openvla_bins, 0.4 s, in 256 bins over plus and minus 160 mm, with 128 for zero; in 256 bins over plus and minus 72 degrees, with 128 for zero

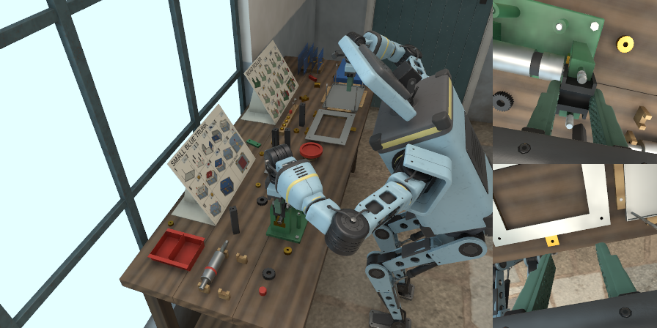R 477 -360 1809, 7 78 62, 35 -60 72, 46. L 115 142 1331, 8 78 62, -37 60 -71, 32. Base. Camera 1083, -7 -78 -62

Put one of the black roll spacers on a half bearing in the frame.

128 128 128 128 128 128 106 129 134 132 128 128 128 45 128 128 128
